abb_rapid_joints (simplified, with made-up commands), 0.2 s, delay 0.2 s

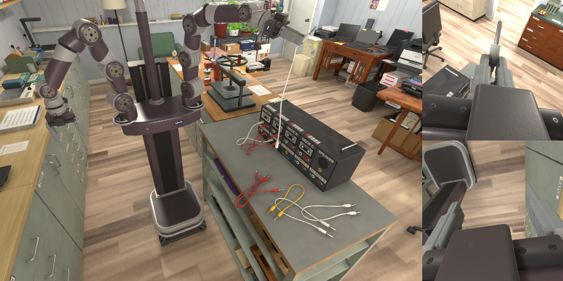R joints 70 -1 8 130 0 43 -70, 150 -435 299, 0 0 -100, 0 -100 0, 94. L joints 30 -3 5 80 2 23 -2, 506 446 699, 83 47 -29, 49 -87 0, 12. Torso joints 820. Base. Camera 1132 -148 889, -73 30 -62, 39 92 0
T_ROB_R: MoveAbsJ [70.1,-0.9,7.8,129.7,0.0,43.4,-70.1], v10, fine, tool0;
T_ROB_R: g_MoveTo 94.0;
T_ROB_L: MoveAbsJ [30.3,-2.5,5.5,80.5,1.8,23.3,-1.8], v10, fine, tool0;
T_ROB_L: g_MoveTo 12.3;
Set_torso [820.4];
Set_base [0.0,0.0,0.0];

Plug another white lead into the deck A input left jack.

T_ROB_L: MoveAbsJ [30.3,-2.5,5.5,80.5,1.8,23.4,-1.8], v10, fine, tool0;
T_ROB_L: g_MoveTo 0.0;
Set_base [-0.1,0.0,0.0];
